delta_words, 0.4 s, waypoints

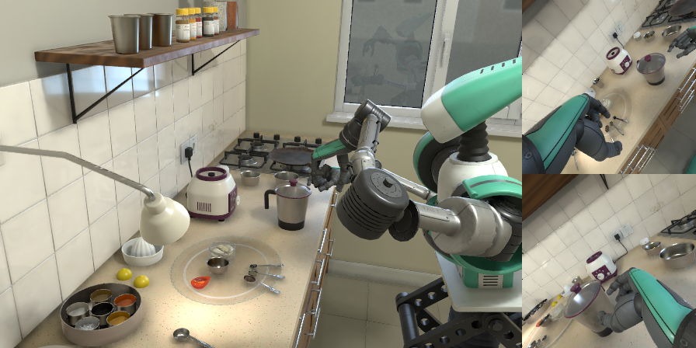R 200 602 1478, -65 30 -69, -74 -9 66, 20, tips 15 22 124, 15 72 126, 7 43 74, -10 40 66, -21 40 59. L 180 447 1113, 0 100 0, 82 0 -57, 32, tips 15 -15 125, 15 -79 126, 6 -43 74, -10 -40 66, -21 -39 60. Camera 1558, 1 36 93, 100 -2 0

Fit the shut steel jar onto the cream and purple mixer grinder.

R down 16 near 1 tipnear 8 cw 7 close 1t500500500i500501500m500500500r500500500l500500500 L right 0 close 1t500500500m500500500r500500500l500500499
